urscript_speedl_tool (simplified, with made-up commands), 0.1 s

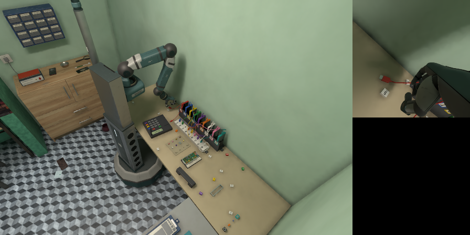R -32 1172 1251, 7 99 -12, 88 0 48, 15, tips 17 26 107, 17 68 108, 7 43 74. Base. Camera 1249, 1 73 69, 100 -1 0

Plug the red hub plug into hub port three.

speedl(in_tool([0.047, 0.043, 0.086, 0.05, 0.17, 0.16]), a=5)
rq_move(215)
set_thumb([0.000, 0.000, 0.000])
set_index([0.000, 0.000, 0.000])
set_middle([0.000, 0.000, 0.000])
set_base([0.000, 0.000, 0.00])
